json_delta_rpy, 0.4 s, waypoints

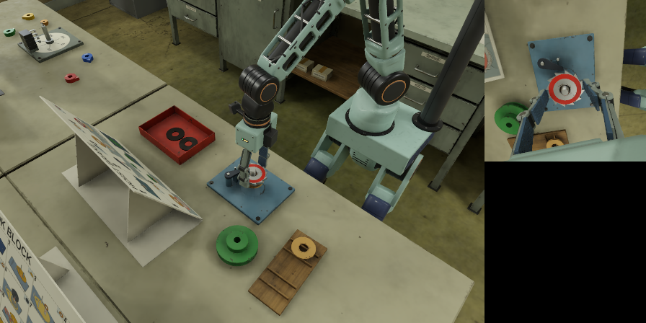R 436 -119 85, 1 -1 -100, -99 -15 -1, 77. Base. Camera 933 298 835, -49 -46 -74, -68 73 0

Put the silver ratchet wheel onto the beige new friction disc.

{"arm": {"position": {"x": -0.4, "y": 0.2, "z": -13.7}, "rotation": {"roll": 0.0, "pitch": -0.1, "yaw": 0.0}, "grip": 0.52}, "base": {"forward": -0.4, "left": -0.1, "turn_left": 0.0}}
